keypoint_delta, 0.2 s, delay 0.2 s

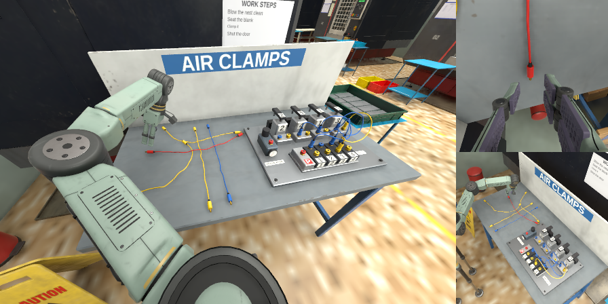R -337 415 515, -41 90 -16, 1 -17 -99, 35. Base. Head -4 44. Camera 493, 0 69 72, 100 0 0

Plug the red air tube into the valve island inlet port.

R500551502471482478471481502 B500500500
